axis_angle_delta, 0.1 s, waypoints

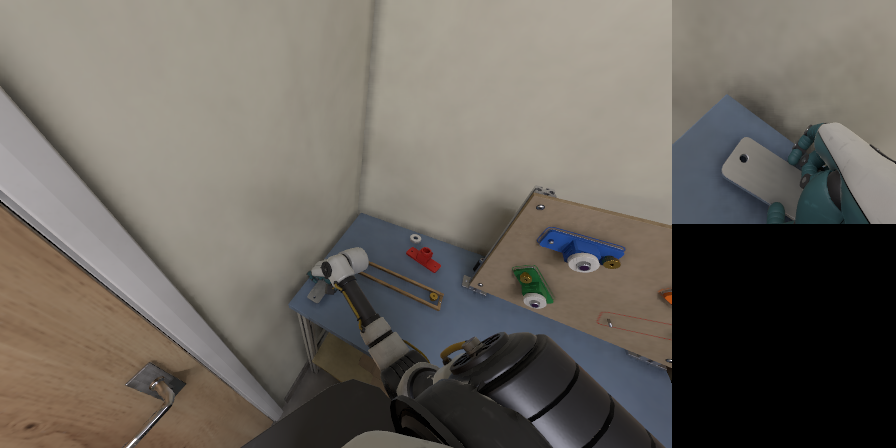R 480 -228 830, 0 0 -100, 87 50 0, 28, tips 17 18 108, 16 76 108, 6 45 63, -10 43 56, -22 41 51. Base. Head -30 42. Camera 65 -45 1544, 64 -37 -67, -50 -87 0

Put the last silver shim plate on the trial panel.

position: -0.1 -0.5 2.6; rotation: -0.68 -0.56 0.47 4.8; gripper: 1.3; thumb: 0.0 1.6 -0.6; index: 0.3 -1.8 -0.7; middle: 0.0 0.0 0.0; ring: 0.0 0.0 0.0; little: 0.0 0.0 0.1
base: 0.0 0.0 0.0
head: 0.9 0.0
